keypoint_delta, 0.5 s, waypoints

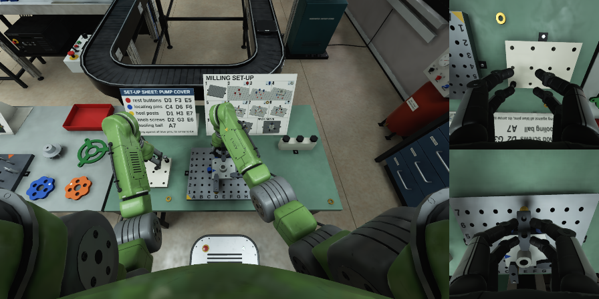R -4 732 408, 0 100 0, 100 0 0, 16, tips 18 -16 146, 18 17 146, -18 17 146, -18 -16 146. L -304 689 329, 0 100 0, -100 0 -1, 34, tips 18 25 147, 18 -25 147, -18 -25 147, -18 25 147. Base. Head 0 60. Camera 809, 0 87 50, 100 0 0

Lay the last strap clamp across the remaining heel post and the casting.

R499509500516499500486499500t500514495i500481493m500481493r500519493 L500500500495500500504500500t500501500i500500500m500500500r500500500 B500500500 E500500
